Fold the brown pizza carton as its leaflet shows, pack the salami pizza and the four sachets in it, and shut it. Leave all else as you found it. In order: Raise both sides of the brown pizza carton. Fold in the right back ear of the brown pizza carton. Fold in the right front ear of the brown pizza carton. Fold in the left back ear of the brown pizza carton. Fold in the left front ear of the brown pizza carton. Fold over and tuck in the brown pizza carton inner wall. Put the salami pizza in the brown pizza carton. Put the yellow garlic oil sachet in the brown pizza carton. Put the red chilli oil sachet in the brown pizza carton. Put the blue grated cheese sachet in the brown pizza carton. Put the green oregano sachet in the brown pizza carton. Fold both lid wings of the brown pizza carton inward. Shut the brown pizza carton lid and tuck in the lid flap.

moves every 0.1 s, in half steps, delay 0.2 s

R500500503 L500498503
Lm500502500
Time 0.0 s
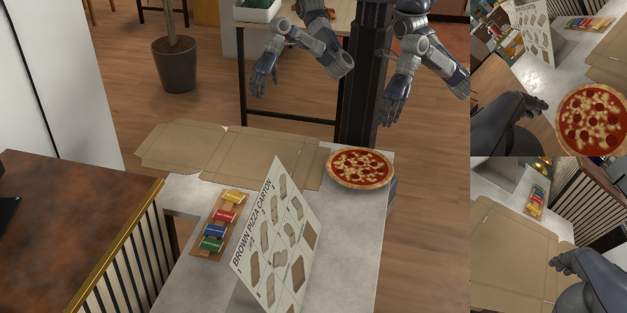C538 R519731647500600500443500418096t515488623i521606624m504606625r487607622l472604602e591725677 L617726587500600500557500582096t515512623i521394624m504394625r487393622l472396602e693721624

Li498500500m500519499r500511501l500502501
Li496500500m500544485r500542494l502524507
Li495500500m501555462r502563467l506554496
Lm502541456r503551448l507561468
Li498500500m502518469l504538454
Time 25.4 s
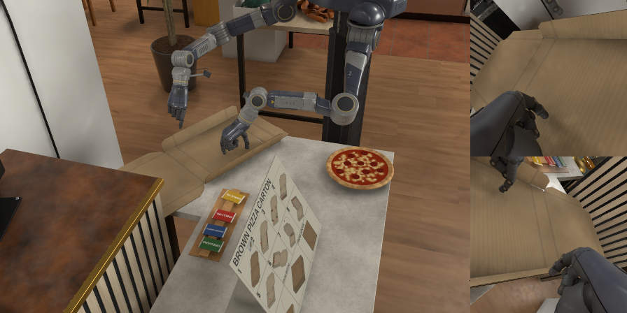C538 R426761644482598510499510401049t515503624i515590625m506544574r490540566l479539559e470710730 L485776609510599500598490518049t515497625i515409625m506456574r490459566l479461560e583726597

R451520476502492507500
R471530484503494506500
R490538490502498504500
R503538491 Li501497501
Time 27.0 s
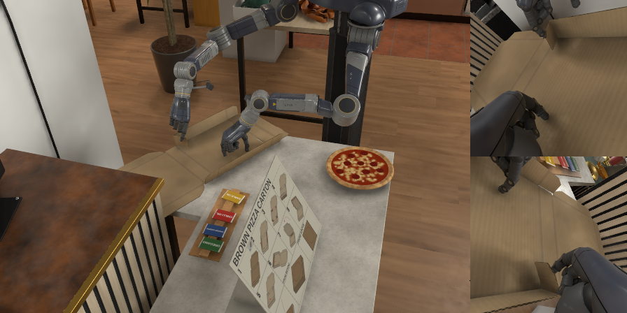C538 R433767636475596511506513401050t515503624i515592625m506544574r490540566l479539559e471713730 L485776609507600499598493518049t515497625i515411626m506456574r490459566l479461560e584727598

R495504523
R499502510 Li502493499
Ri500498500
R500500500
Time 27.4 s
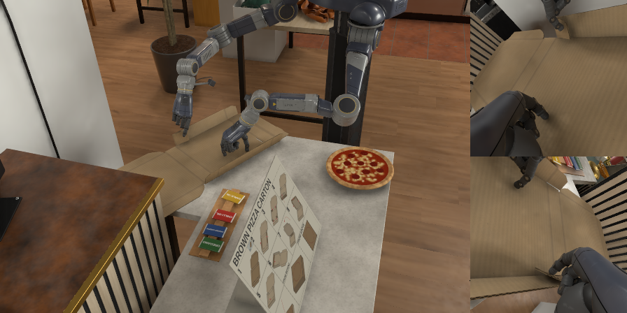C538 R434768643475596511506513401049t515503624i515591625m506544574r490540566l479539559e471714735 L485776609508600499598493519049t515497625i515410625m506456574r490459566l479461560e584727598

Li501493499
R498498496
R498492470i500499501 Li501492499
R494484442
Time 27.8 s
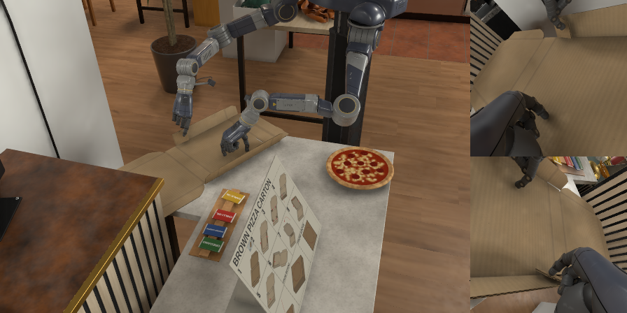C538 R434768643475596511506513401049t515503624i515591625m506544574r490540566l479539559e471714735 L485776609508600499598493519049t515497625i516410625m506456574r490459566l479461560e584727598

R477482437
R460480446i500500499
R468466470i500501499
R491452495 Li500492500
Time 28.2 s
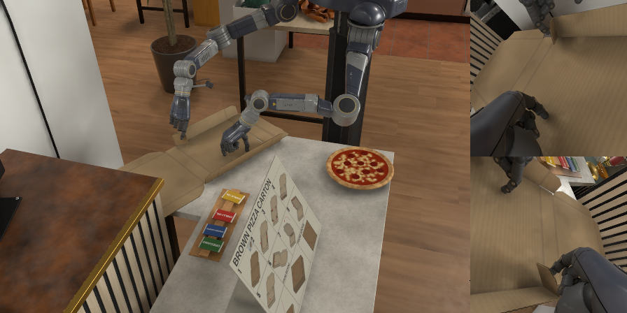C538 R430765632476596511506513401049t515503624i515590626m506544574r490540566l479539559e472709720 L485776609508600499598493519049t515497625i515410625m506456574r490459566l479461560e584727598

R519462523497502497500e487488537
R538480538497504494500
R529494527
R512500508 Li501491499
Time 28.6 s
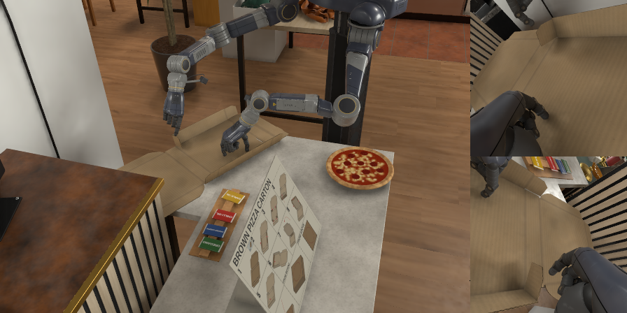C538 R430757633477597511505512401049t515503624i515591625m506544574r490540566l479539559e470707725 L485776609508600499598493518049t515497625i515410626m506456574r490459566l479461560e584727598

hold
hold
hold
hold
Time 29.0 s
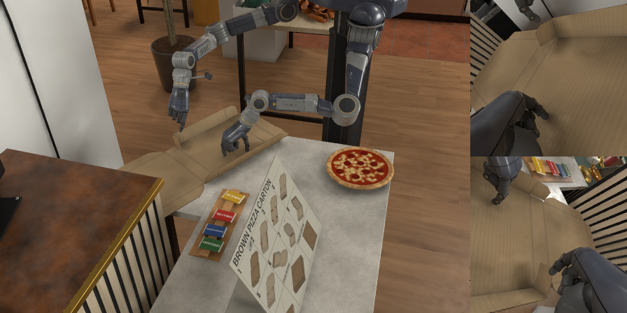C538 R433757635478597510505512401049t515503624i515591625m506544574r490540566l479539559e469707726 L485776609508600499598493518049t515497625i515410626m506456574r490459566l479461560e584727598

R499500501 Li501491498
R497500500
hold
hold
hold
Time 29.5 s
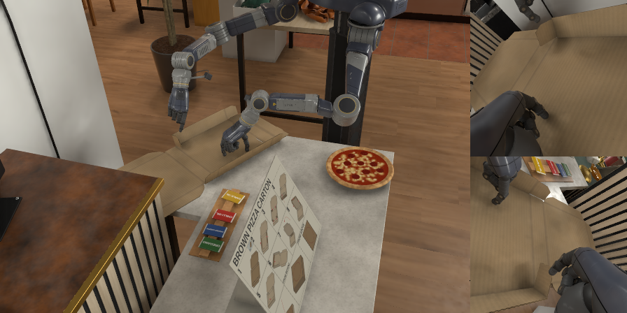C538 R433757635478597510505512401049t515503624i515591625m506544574r490540566l479539559e470707726 L485776609508600499598493518049t515497625i515409625m506456574r490459566l479461560e584727598

R535504530498504496500
R568508559497506492500
R579510571497508492500e508530590
R579510568497508492500e514526584
R580510567497508492500e521530580
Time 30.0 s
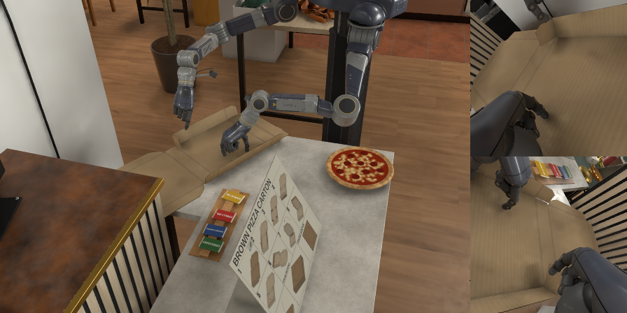C538 R442758643482598509502510401049t515503624i515591625m506544574r490540566l479539559e470712740 L485776609508600499598493518049t515497625i515409625m506456574r490459566l479461560e584727598

R581510568498506490500e526532577
R581510568497506489500e532530574
R580512567497508489500e538528571
R574514561498508490500 Li500493500
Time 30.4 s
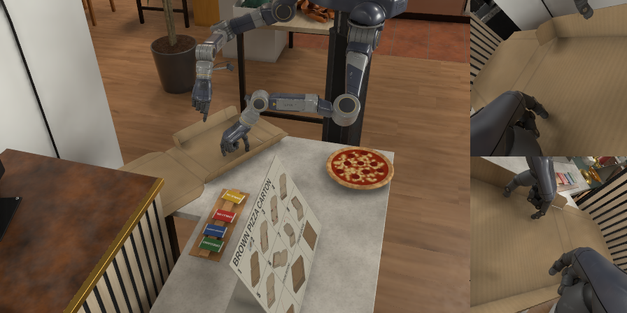C538 R460760658488599508497507400049t515503624i515591625m506544574r490540566l479539559e476719758 L485776609508600499598493519050t515497625i515409625m506456574r490459566l479461560e584727598

R565518553498506493500
R549526535500504494500
R532532519500502494500 Li501493499
R516540507500500497500
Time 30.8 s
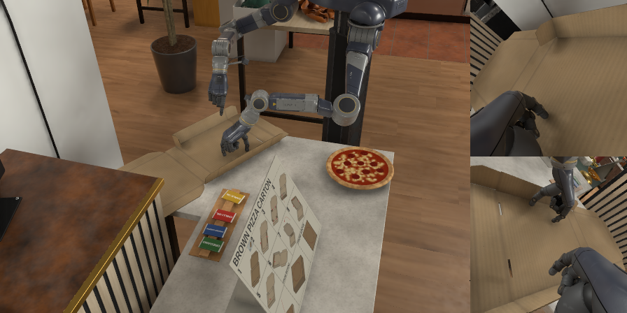C538 R475763670494600505492505400049t515503624i515591625m506544574r490540566l479539559e485725770 L485776609508600499598493518050t515497625i515409626m506456574r490459566l479461560e584727598

R510542498
R518524484
R529504469
R531492455
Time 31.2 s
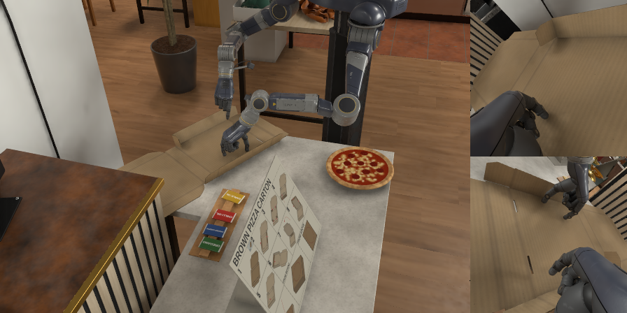C538 R479771671496600505492505400049t515503624i515591625m506544574r490540566l479539559e489730770 L485776609508600499598493518049t515497625i515409626m506456574r490459566l479461560e584727598

R524488448
R510488446t501501500e469492446
R493490446
R476494450
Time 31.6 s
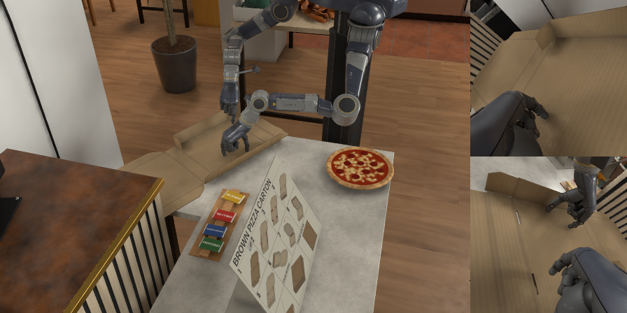C538 R484770661496600505492505400050t514502624i515591625m506544574r490540566l479539559e484730759 L485776609508600499598493518049t515497625i515409625m506456574r490459566l479461560e583727598

R462498459
R451500473t500502500 Li501493499
R446502488t500503500
R452506499
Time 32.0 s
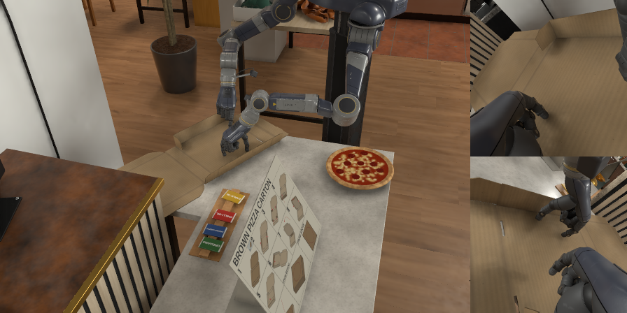C538 R478769651496600506492505400050t516502624i515591625m506544574r490540566l479539559e479728751 L485776609507600499598493518049t515497625i515409625m506456574r490459566l479461560e584727597

R468506505
R483504506t499501501
hold
Rt498500500 Li501494499
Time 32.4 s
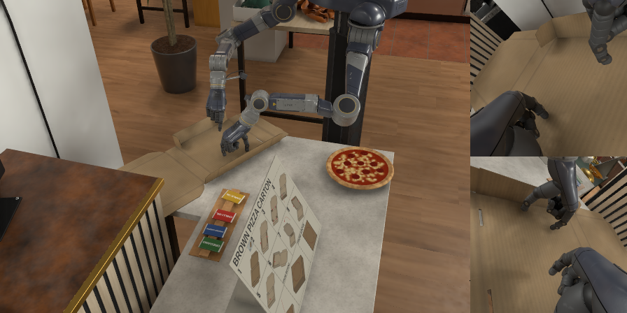C538 R469770651496600506492505400048t516504624i515591625m506544574r490540566l479539559e479727751 L485776609508600499598493518049t515497625i515409625m506456574r490459566l479461560e584727597

R500500500
Rt498499500
R503498500 Li501494500
R525494499
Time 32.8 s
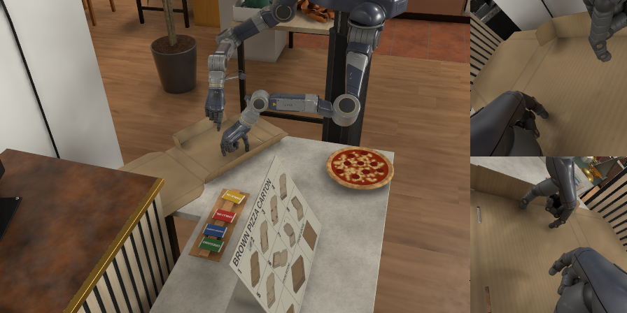C538 R469770651496600505492505400048t515504625i515591625m506544574r490540566l479539559e479727751 L485776609508600499598493518049t515497625i515409625m506456574r490459566l479461560e584727597

R550488500t499499499e500498500
R561484517t500499499
R558482532
R538474527t501499500
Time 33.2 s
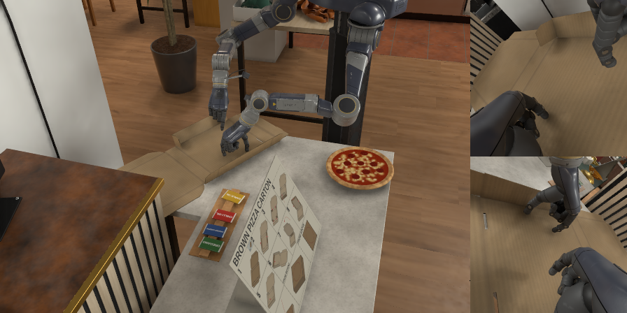C538 R476768651495600505492505400048t514504624i515591625m506544574r490540566l479539559e480727752 L485776609508600499598493518049t515497625i515409626m506456574r490459566l479461560e584727598

R516466515
R503462508
R502466504
R501478501 Li501494499
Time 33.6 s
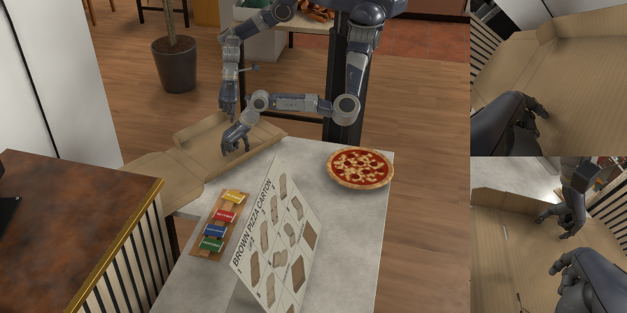C538 R483762656495600505492505400050t515502624i515591625m506544574r490540566l479539559e480726755 L485776609508600499598493519049t515497625i515409626m506456574r490459566l479461560e584727598

R501492501
hold
hold
hold
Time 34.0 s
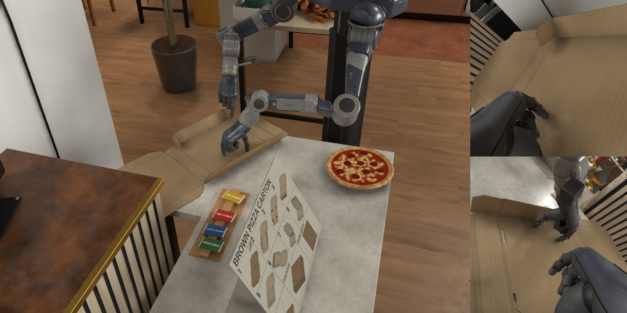C538 R483758657495600505492505400050t515502624i515591625m506544574r490540566l479539559e479725755 L485776609508600499598493519049t515497625i515409625m506456574r490459566l479461560e584727598

hold
R461506480507482498500t500493500i500508500 L504476501
R422510460511466497500t500488500i500513500e465456450 L503442500
R408508452511460497500 L497428486497504497500i499502500
R412506456508460497500t500494499 L498436473496508499500i499505501
R417508457508460497500i500501500 L496454449493514499500i499505501
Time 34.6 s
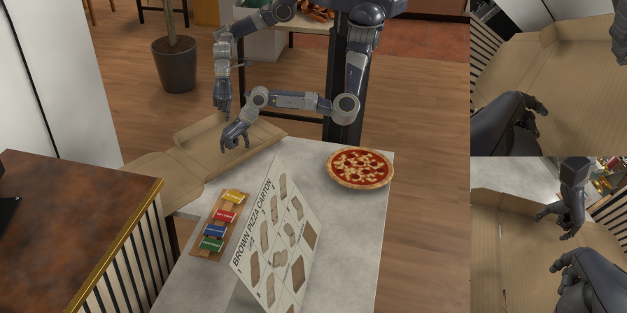C538 R472760651496599511508511401064t515493624i515601625m506544574r490540566l479539559e473718746 L485769609509600499598491518052t515497625i516404625m506456574r490459566l479461560e582723595

R421512459510462498500 L489474427491520497500e490464485
R440526468507472498500 L486490410489524498500e490466488
R458540480506482500500 L484496403487524499500
R479552494501490501500 L484498400486526500500
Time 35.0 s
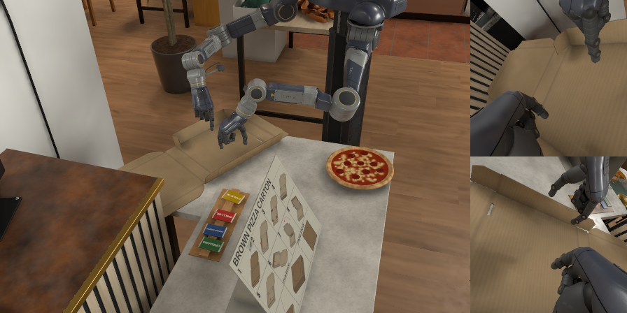C538 R454762642495599517537517409069t515490624i515604624m506544574r490540566l479539559e471712727 L483760596510599492599490507050t515497625i515409626m506456574r490459566l479461560e580716592

R494554500 L484498403484526499500
R502548504 L486502410486524498500
R501534501 L486508424489522500500
R501518501 L491520445492516500500
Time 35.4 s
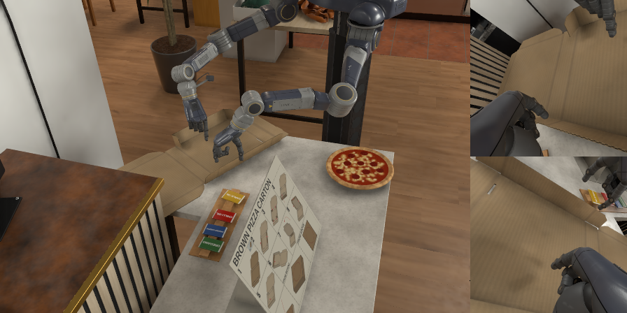C538 R450773640494598518542518411069t515489623i515604624m506544574r490540566l479539559e473715722 L479760573509598480599488489049t515497625i515409626m506456574r490459566l479461560e575711593

R503512503t501504501 L493530466494510500500
L494538486
Rt501505501 L493540502497502500500
L484524517
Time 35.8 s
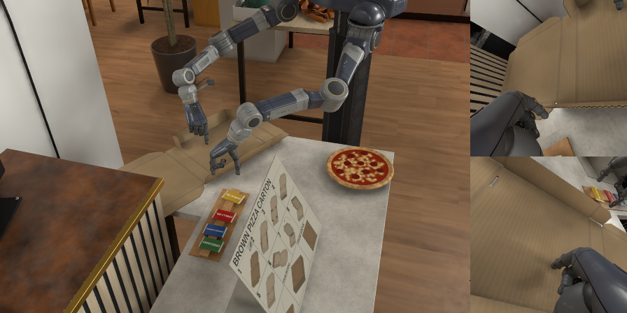C538 R450775640494599516543517411071t515488623i515604624m506544574r490540566l479539559e474716722 L477765562507597475597487479049t515497625i515409626m506456574r490459566l479461560e569710596

Rt501504501i500499500 L471504531
L470492546
L478488553e494494503
L492490555
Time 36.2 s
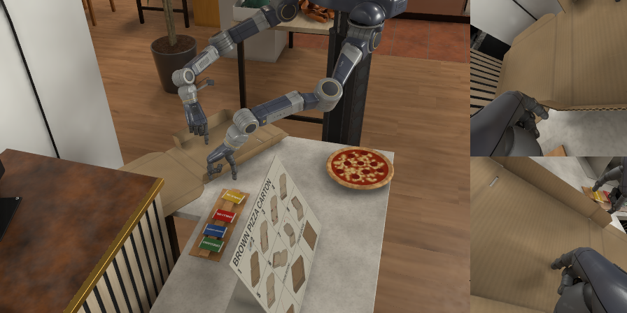C538 R450775640495599516543516411068t515490623i515603624m506544574r490540566l479539559e474716722 L472769567507596474597487479049t515497625i515410626m506456574r490459566l479461560e565711599

Rt501503500 L510492553i501499499
Rt501504500 L528496551
L541496541
Rt500502501i500499500 L550500528
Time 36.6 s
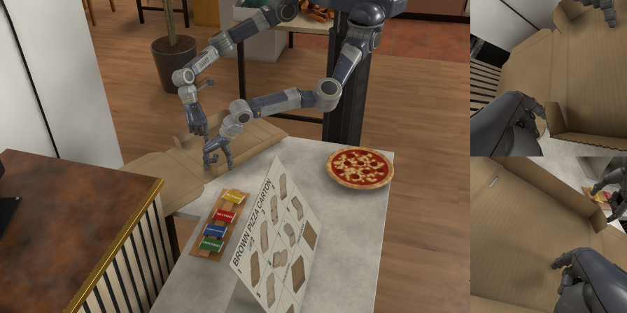C538 R450775640495599515543516411067t516492623i515603624m506544574r490540566l479539559e474716722 L471767579507596474597487479049t515497625i515409625m506456574r490459566l479461560e570713596

Rt500502501i500498500 L556504514
Rt500502501i500496501 L550506500
Rt500502501i500494502 L541506492e536506488
Rt500501500i500493502e497492492 L525506494i500502501
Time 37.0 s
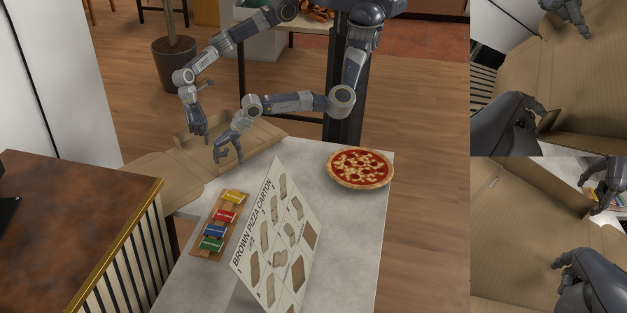C538 R450775640495599515543516411066t516493624i515603624m506544574r490540566l479539559e474716722 L482767584507596474597488479050t515497625i515408625m506456574r490459566l479461560e582718593

Rt500502500i501491502
Ri501491502
Ri501490502 L500500500i500502500
Ri500489502
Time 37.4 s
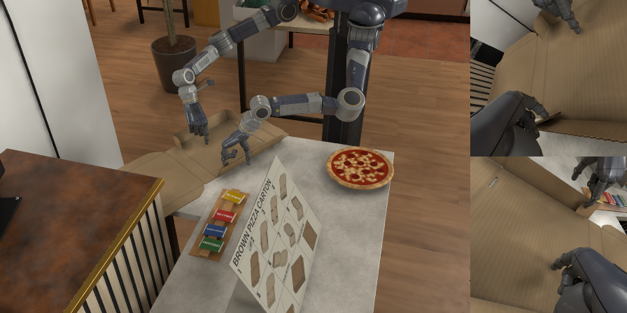C538 R450775640495599515543516411064t516493623i515601625m506544574r490540566l479539559e473715722 L486768582507596474597487479050t515497625i515409625m506456574r490459566l479461560e585718591

Ri500488503 L496498502
L470492505
L444484505
Ri501489502 L433482486
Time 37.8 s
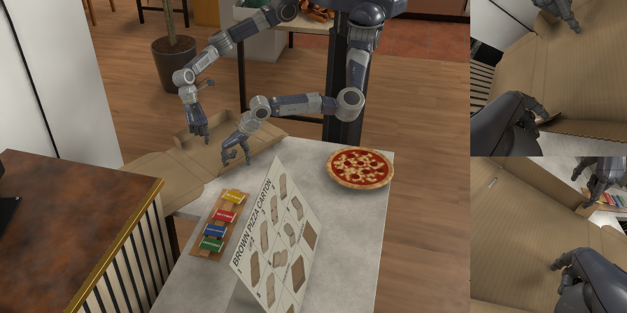C538 R451775639495599515543516411063t516494624i515600625m506544574r490540566l479539559e473715722 L485768582507596474597487479049t515497625i515410625m506456574r490459566l479461560e582717592

Ri501490502 L441478469i500499500
L467464474
L494452492500498503500
L523460516503496503500
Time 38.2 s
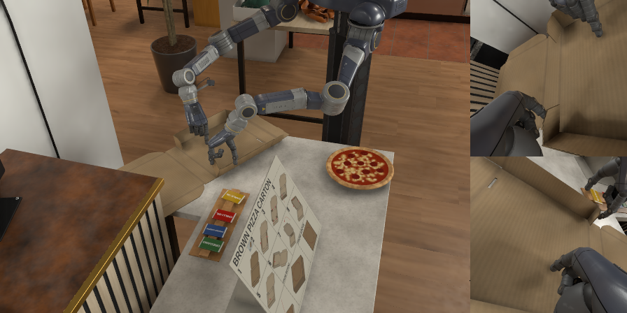C538 R451775639495599515543515411062t516494624i515599626m506544574r490540566l479539559e473715722 L472764579508596474597487479049t515497625i515410625m506456574r490459566l479461560e569710596

Rt499500500 L541478533504496501500e542506479
L533494526e531504485
hold
Ri501490502 L502500504
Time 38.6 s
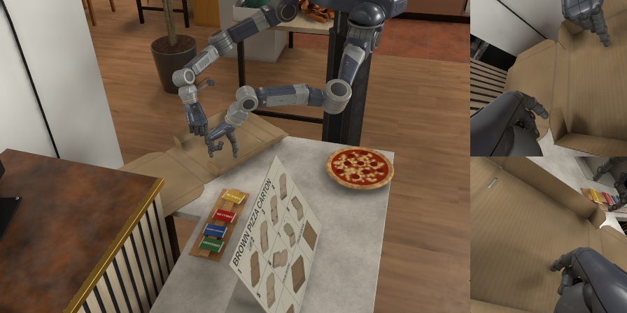C538 R451775639495599515543516411062t515494624i515599626m506544574r490540566l479539559e473715722 L477757582507597476597489480049t515497625i515409625m506456574r490459566l479461560e576710592

Rt500501500
hold
Ri501490502
hold
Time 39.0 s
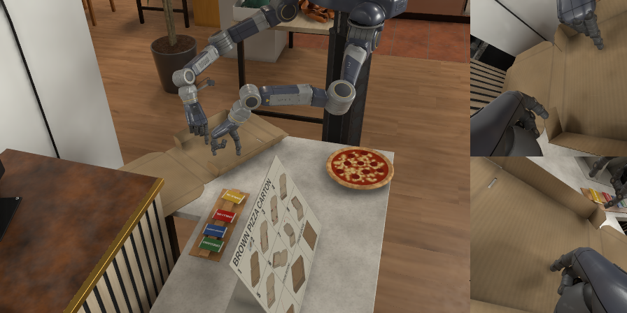C538 R451775639495599515543515411062t515495623i515599626m506544574r490540566l479539559e473715722 L478757583507597477597488480049t515497625i515409625m506456574r490459566l479461560e576710592

Rt501500500 L512502511501498501500
L544504538506496503500
Ri501490502 L571508561509494503500
L579508568509492503500e572534491
L580508570510492501500
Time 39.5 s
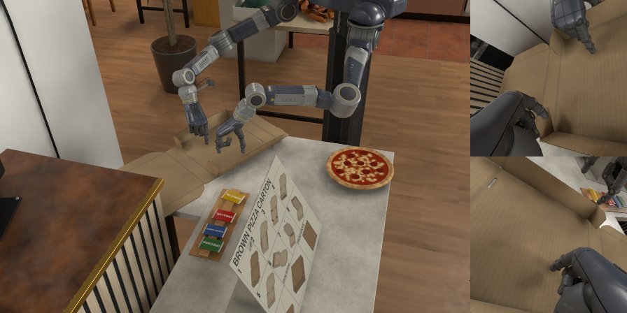C538 R451775639495599515543515411062t516494623i515599626m506544574r490540566l479539559e473715722 L486758590506598480598491483049t515497625i515409625m506456574r490459566l479461560e585715590

L580508570510494501500
L580510570510494501500
L579510571508492500500e561534514
L576510568508492500500e559530517
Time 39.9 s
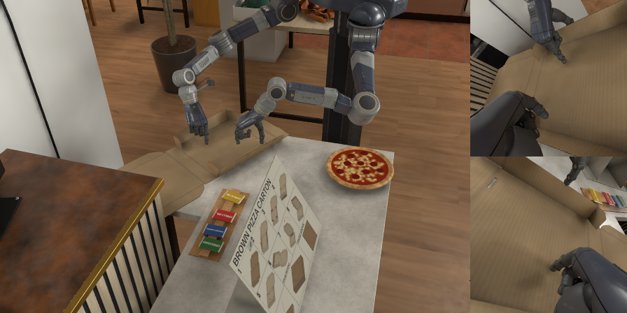C538 R451775639495599515543515411062t516494623i515599626m506544574r490540566l479539559e473715722 L503760605505599487599494487049t515497625i515409625m506456574r490459566l479461560e601724591

L570514563508494500500e556534522
L557520553508496500500e547534525
L538526538506496500500
L519534523
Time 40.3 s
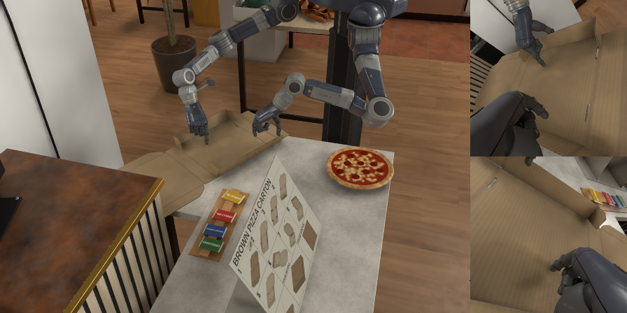C538 R451775639495599515542515411062t516494623i515599626m506544574r490540566l479539559e473715722 L518763619504600493600495492049t515497625i515409625m506456574r490459566l479461560e613731596

L506542514501500499500
L495536514
L481518526
L470500538
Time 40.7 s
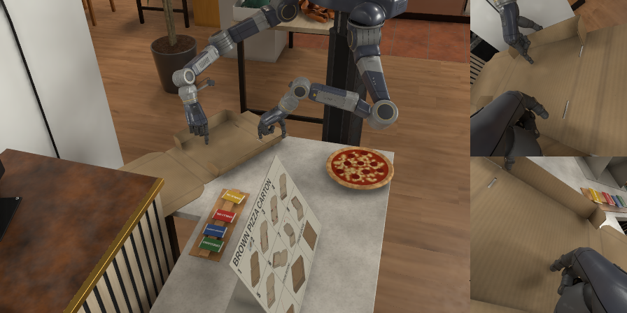C538 R451775639495599515542515411062t516494623i515599626m506544574r490540566l479539559e473715722 L520771623505600495600495493049t515497624i515409625m506456574r490459566l479461560e616736600

Rt499500500 L460490537
L451488528t501499500
L447490513
L446492496e447480489
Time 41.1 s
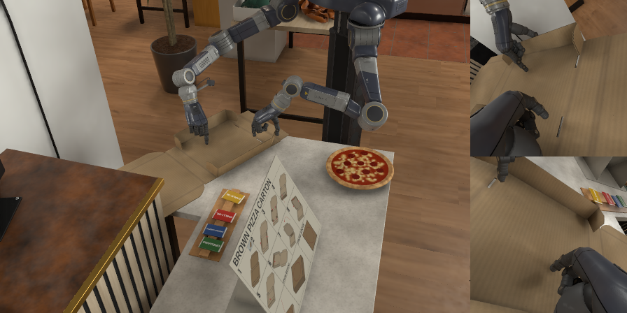C538 R451775639495599515542515411062t515494623i515599626m506544574r490540566l479539559e473715722 L512770630505600495600495493050t514498624i515409625m506456574r490459566l479461560e605737600

L448494479t501498500e457478487
L456496465e471482490
Rt501500500 L470500453e488486492
L483504451e500490492
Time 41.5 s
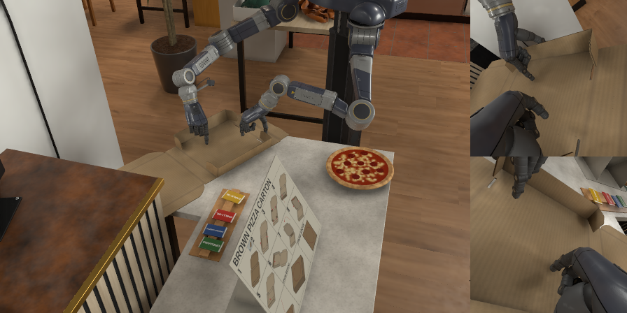C538 R451775639495599515542515411062t515494623i515599626m506544574r490540566l479539559e473715722 L501769626505600495600494493050t516498624i515409625m506456574r490459566l479461560e596732598

L495504459t499498500
L502504472
hold
hold
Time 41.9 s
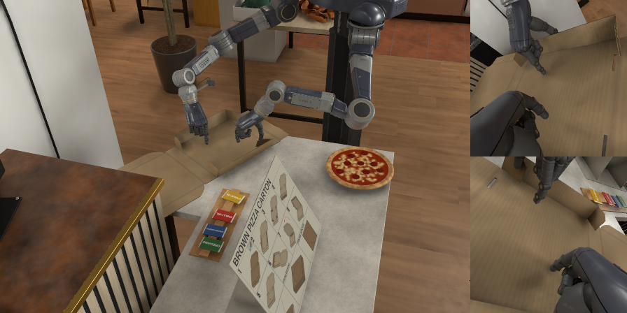C538 R451775639495599515542515411062t516494623i515599626m506544574r490540566l479539559e473715722 L499770617505600495600495493049t516496624i515409625m506456574r490459566l479461560e596731596

Lt498500500
hold
hold
L502498510
L504492534t499501500
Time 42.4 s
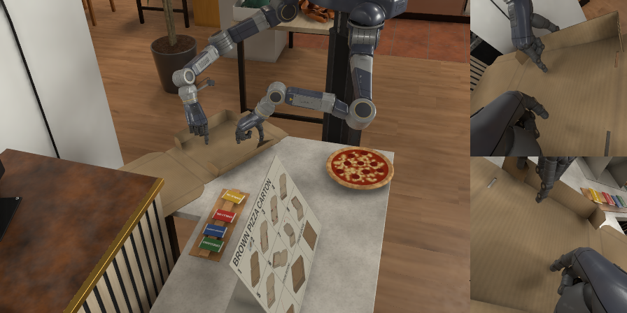C538 R451775639495599515542515411062t516494623i515599626m506544574r490540566l479539559e473715722 L499770617505600495600495493048t515496624i515409625m506456574r490459566l479461560e597731596

Rt501500500 L512486555
L531484557
L541478547t500501500
Rt501500500 L529470527e507494496
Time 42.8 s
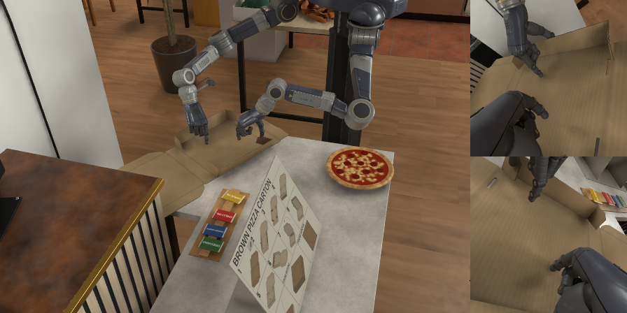C538 R451775639495599515543515411062t516494623i515599626m506544574r490540566l479539559e473715722 L501768625504600495600495493049t515497624i515409625m506456574r490459566l479461560e597733598

L513464510e495482487
Rt501500500 L506462503e490482488
Rt501500500 L504468504e491486492
L503484503e496492496
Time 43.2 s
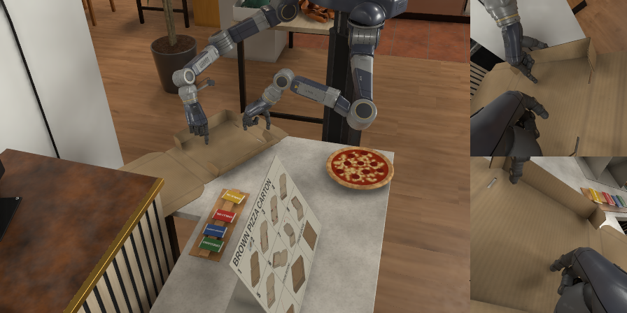C538 R451775639495599515542515411062t517494623i515599626m506544574r490540566l479539559e473715722 L507761629504600495600495493050t515497624i515409625m506456574r490459566l479461560e597731596

Rt501500500
Rt501500500
hold
Rt501500500
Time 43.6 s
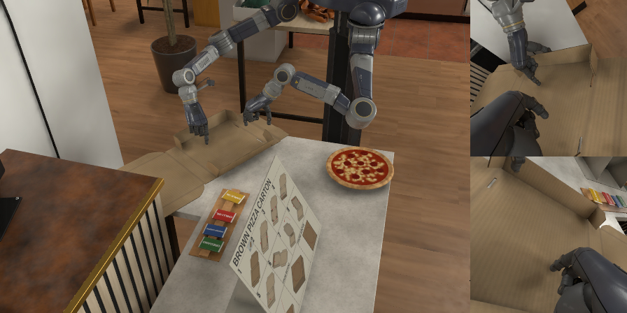C538 R451775639495599515543515411062t518494623i515599626m506544574r490540566l479539559e473715722 L507758630505600495600495493050t515497624i515409625m506456574r490459566l479461560e597730596

hold
Rt501500500 L499500501
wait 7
Ri501490502
hold
hold
hold
hold
hold
hold
R506512508507512504500 L521510536496490510500t501500500i500501499
R513512510506522505500 L543520571492480520500t501495495i500509487
R516512512504526507500 L552522588491476524500t502489487i501512482
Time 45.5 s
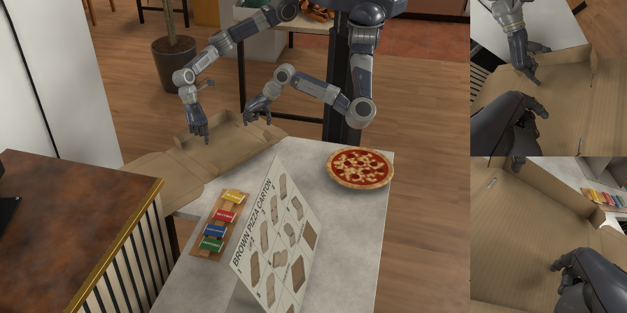C538 R451775639495599515542516410062t518494623i516599626m506544574r490540566l479539559e473715723 L507759630504600494600496494050t515497624i515409625m506456574r490459566l479461560e598732597

R516514509504526507500 L549524582491478524500t501488483i501509485e534558554
R516514507504526504500 L540532568491482524500t500489494i500505500m500500499r500500499l500500499e535544547
R517514508504526504500 L530540553491484522500t499501497i500500499m500500501r499500500l501500500e534530534
R517514508506528505500i501493501 L521552536489490520500t499497499i500504497m500501500r500500499l500500499e526510516
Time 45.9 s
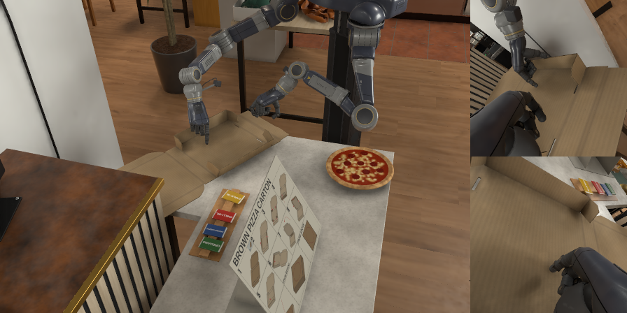C538 R453775640494599515523516404061t517494623i515597626m506544574r490540566l479539559e473718729 L517764648487598487598514510031t517485611i516422608m506456574r490459566l479461560e607745609

R517514508506526505500 L513564521486496517500t500489495i502512492m500500497r500500497l500499498
R514514505506516503500 L507572510488498516500t500500496i500499499m501500500r500501500l500500501
R510514504 L503570503489500514500i499495501m500500501r500500501l500500501
L503544500492500509500
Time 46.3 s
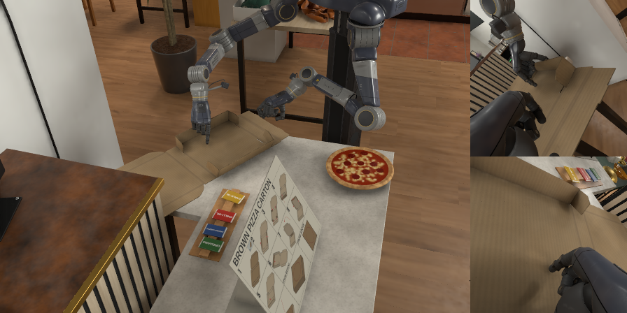C538 R456775641495599515506515401062t513493623i517597626m506544574r490540566l479539559e473719733 L521776654474594478594530515019t516478608i517430605m506457572r490460564l478461558e611746610

Ri499492501 L500514497t500503500
L491500492
L483500484
Ri499491501 L478500479i500499501
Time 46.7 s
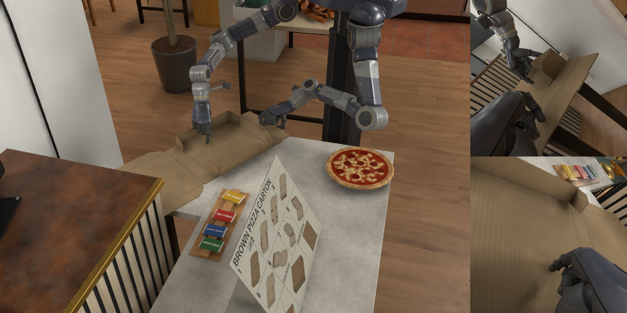C538 R456775641495599515505515401062t513493623i516597626m506544574r490540566l479539559e473719733 L520783654469591474592536513029t516484607i516423607m506457574r490460566l478461560e611745610

L480498481
Ri498491501 L487492488
Ri498491502 L494482495
L497468497501502499500
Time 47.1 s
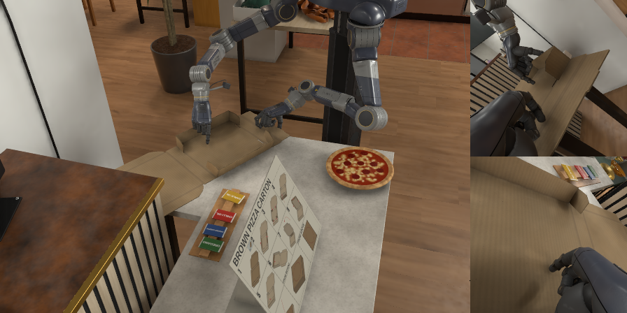C538 R456775640495599515506515401062t513493623i516597626m506544574r490540566l479539559e473719733 L516783650469591473593535513030t516484607i516422608m506457574r490460566l478461560e611745610

L496458496503500497500
Ri499492501 L491448486
L484438479i500500499
Ri499492501 L475436471t499498499
